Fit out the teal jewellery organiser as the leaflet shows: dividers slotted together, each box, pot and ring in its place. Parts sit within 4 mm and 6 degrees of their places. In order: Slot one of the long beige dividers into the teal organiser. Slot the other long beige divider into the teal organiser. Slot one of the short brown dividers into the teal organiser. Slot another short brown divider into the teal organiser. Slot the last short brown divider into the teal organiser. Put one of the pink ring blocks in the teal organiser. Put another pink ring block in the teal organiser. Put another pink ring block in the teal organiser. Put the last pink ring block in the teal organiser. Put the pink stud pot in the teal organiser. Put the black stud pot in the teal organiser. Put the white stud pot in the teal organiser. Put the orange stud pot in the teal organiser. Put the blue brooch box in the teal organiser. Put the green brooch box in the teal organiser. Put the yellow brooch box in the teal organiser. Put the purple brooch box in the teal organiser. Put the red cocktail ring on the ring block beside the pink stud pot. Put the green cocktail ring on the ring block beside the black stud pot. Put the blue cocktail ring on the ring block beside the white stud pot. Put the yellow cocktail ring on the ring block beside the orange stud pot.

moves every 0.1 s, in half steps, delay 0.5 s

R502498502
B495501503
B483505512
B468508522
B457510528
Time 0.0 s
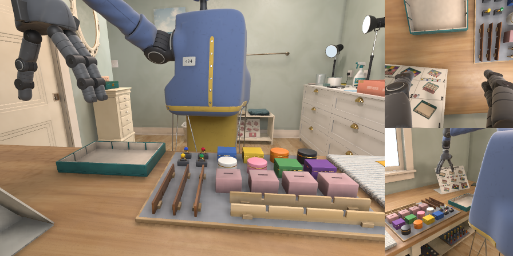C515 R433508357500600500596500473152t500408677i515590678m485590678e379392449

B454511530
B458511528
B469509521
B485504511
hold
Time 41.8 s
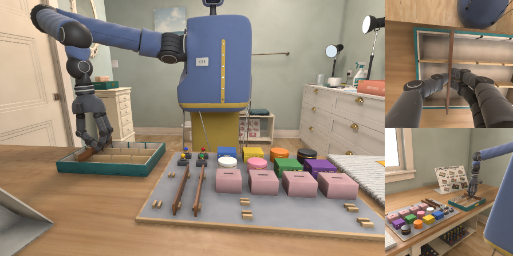C515 R415560426506600499599494486000t500490676i515511678m485511678e344438504

R502510502
R502508502
R502506502
R502506500
R502508500
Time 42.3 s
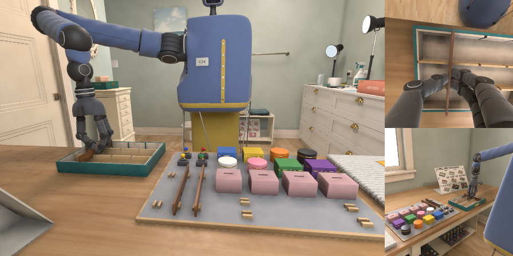C515 R414563426506600499599493487000t500490676i515511678m485511678e343440504

R502506502t500511495i500491496m500490496e498516500
Rt500501500i500499500m500499500
R500500502t500499500i500501500m500501500
Rt500498500i500503500m500503500
Rt500497500i500503500m500503500
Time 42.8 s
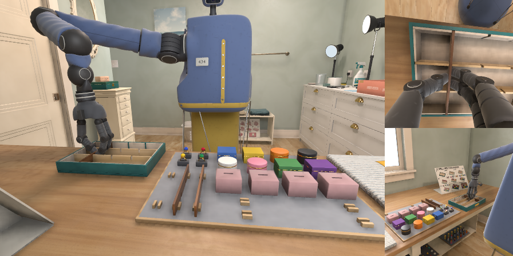C515 R414566426506600499599493487000t500490676i515511678m485511678e343441503

Rt500493500i500505500m500505500
hold
Ri500502500
Rt500499500
hold
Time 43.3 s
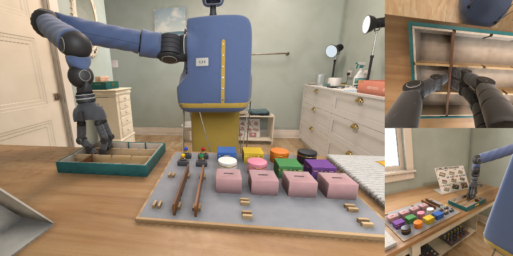C515 R414567426506600499599493487005t500487677i515514678m485514679e343442503

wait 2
R502480502
R504458500
R510436497
R521428491
R548448471502500502500e527464452
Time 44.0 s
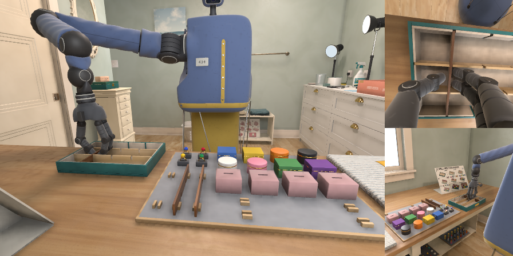C515 R414567426506600499599493487014t500481677i515518678m485518679e343442503

R575478451e547464413
R589494441e558474398
R591498443500500502500e560480402
R589498445498500502500
R589498447498500502500
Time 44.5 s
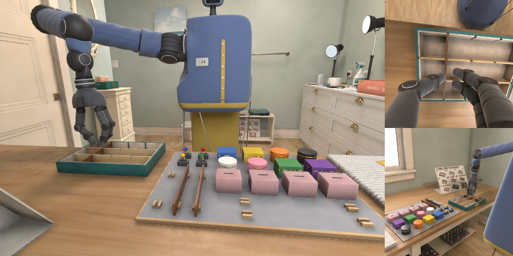C515 R417553424507600499599493487014t500481677i515518678m485518679e344438504

R589498445
R589498443e571496418
R589500445500500502500e573492421
R589500445e576496425
R589498445498500502500
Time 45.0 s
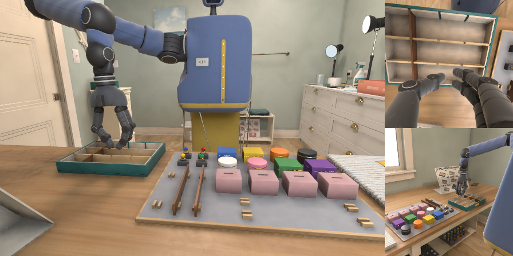C515 R443553406504600500599496487014t500481677i515518678m485518679e363429473

R587498445
R589500445
R587500445498498502500e583504441
R579498451e579500449
R568496458e566504460
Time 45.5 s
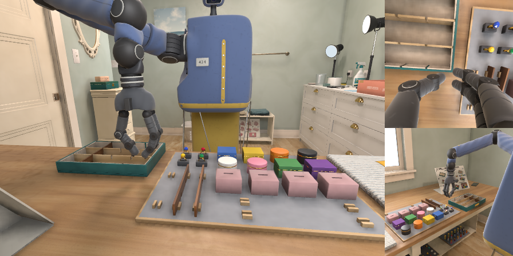C515 R467553390502600501599498487014t500481677i515518678m485518679e385427450

R548498469
R533498480498500500500
R521498489
R514498495
R508498498
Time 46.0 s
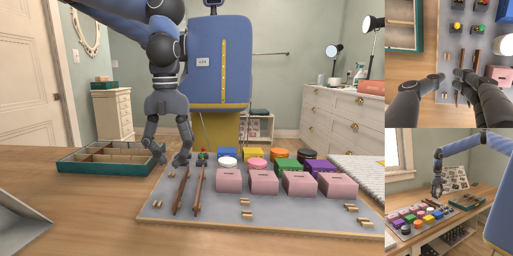C515 R489554375500600501599500488014t500481677i515518678m485518679e407428435

hold
hold
R502498502
hold
hold
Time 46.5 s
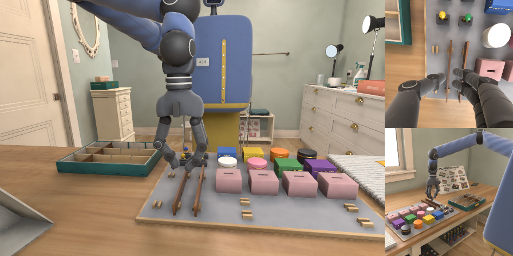C515 R494554371500600500599500488014t500481677i515518678m485518679e412428432

hold
R500510496500502500500
R499524490
R499536490
R500540494
R500536498e509522489
R502526502t500505500i500495500m500494500
R504512502t500506500
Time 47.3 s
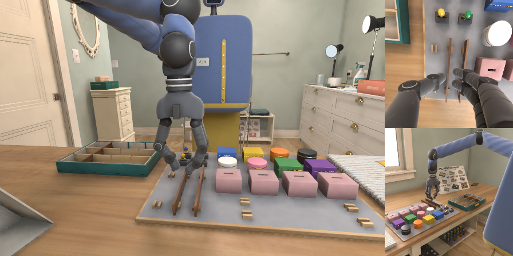C515 R494557370500600500599500487014t500481677i515518678m485518679e412431431

R502504502t500506500i500495500m500493499
Rt500506500i500494500m500493499
R500498502500502502500t500503500i500495500
Rt500502499i500499499m500498499
R502496502500500500500t500510496i500494497m500493497
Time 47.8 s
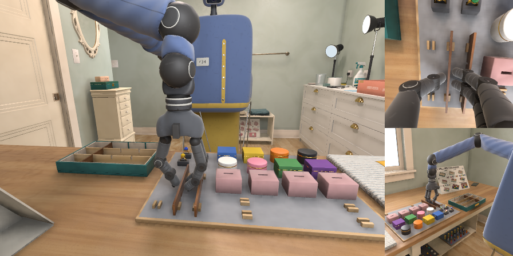C515 R494566369500600500599500487007t500485677i515515678m485514679e414435429

R502484502t500517491i500489494m500488494
R502468502t500522489i500484493m500483492
R502454502
R500446504m500483492
R489438513
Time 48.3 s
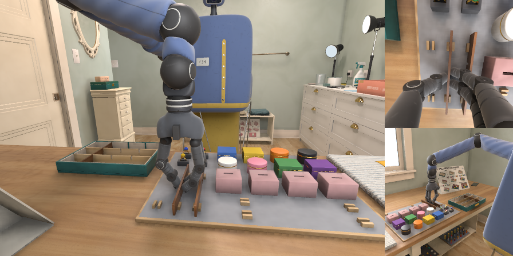C515 R493566369500600500599500486002t500487677i515512678m485511679e414435429

R475434525e470462528
R453458545e448472537
R434486562e429490544
R424500569e421502549
R424500569504500500500e423504551
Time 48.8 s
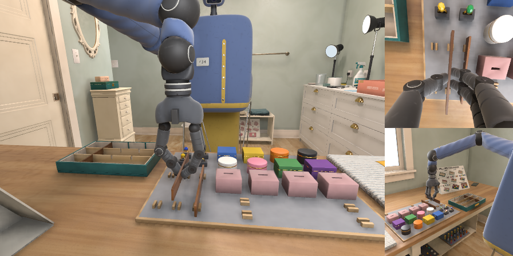C515 R492554370500600500599500487000t500489676i515511678m485511678e411429432

R426500568e427506552
R426502568e427508556
R426502568502502502500e427508560
R426500568e428508564
R426500566e430510568
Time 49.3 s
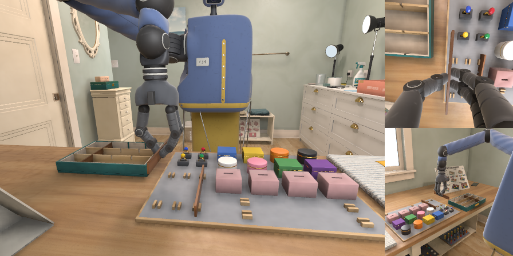C515 R474549386500600500599500487000t500489676i515511678m485510678e392424445

R426500568504500500500e430512572
R426500568e432514576
R428500564e438514576
R437506558
R451508547502502502500
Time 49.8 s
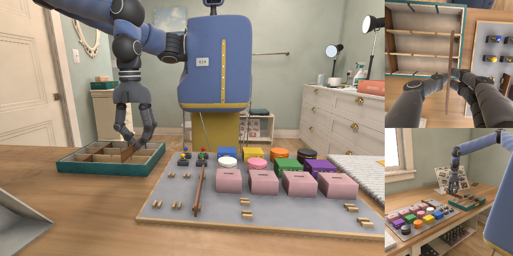C515 R453550405500600501599500486000t500489676i515511678m485510678e372425464

R468512532
R483516517
R494514508
R498508504
R500504502
